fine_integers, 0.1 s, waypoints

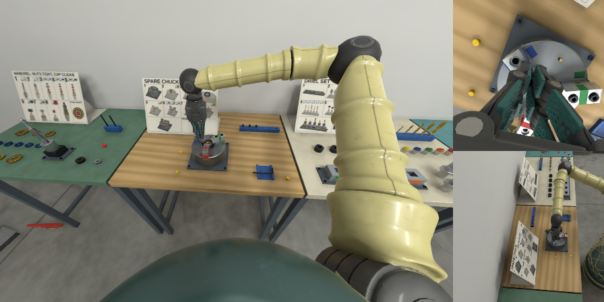R 697 -47 990, 1 -1 -100, -18 -98 0, 6. Base. Head -15 45. Camera 129 -21 1426, 68 -18 -71, -26 -97 0
69669,-4663,98961,31240,-2849,107,618,0,0,0,-2611,7847

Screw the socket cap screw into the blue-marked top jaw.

69621,-4607,98981,28687,-12687,58,0,-17,3,1,-2437,7785
